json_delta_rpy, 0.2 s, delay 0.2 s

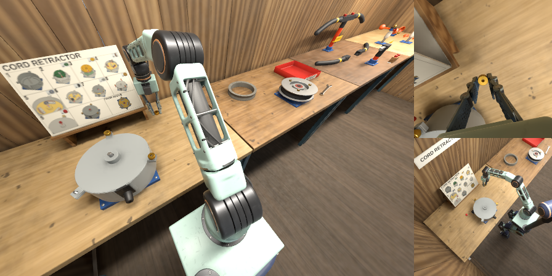R 642 19 977, 0 -1 -100, -20 -98 1, 25. Base. Camera -14 95 1461, 54 -34 -77, -52 -85 0

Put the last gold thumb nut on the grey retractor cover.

{"arm": {"position": {"x": -17.1, "y": 47.0, "z": 9.9}, "rotation": {"roll": -0.2, "pitch": -0.2, "yaw": 15.6}, "grip": 0.11}}
